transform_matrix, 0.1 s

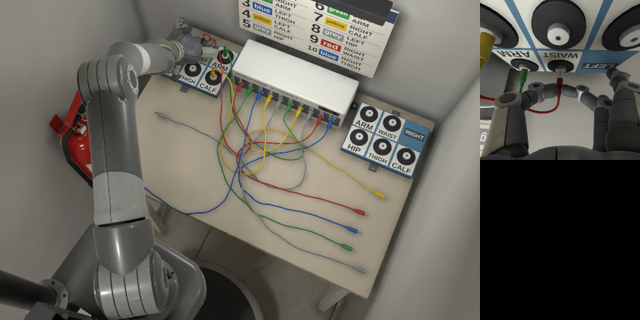R 782 354 68, 73 1 -69, -3 100 -2, 4, tips 0 -15 159, 30 94 177, 0 12 162, -30 94 177. Base. Camera 61 -271 1470, 29 21 -93, 52 -85 -3
matrix: -0.685 -0.035 0.728 0.782 -0.035 0.999 0.015 0.354 -0.728 -0.015 -0.685 0.068; gripper: 0.004; thumb: 0.000 -0.015 0.159; index: 0.030 0.094 0.177; middle: 0.000 0.012 0.162; ring: -0.030 0.094 0.177
base: 0.000 0.000 0.000

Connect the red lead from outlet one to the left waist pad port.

matrix: -0.685 -0.034 0.728 0.781 -0.013 0.999 0.034 0.353 -0.729 0.014 -0.685 0.063; gripper: 0.000; thumb: 0.000 -0.007 0.154; middle: 0.000 -0.002 0.153
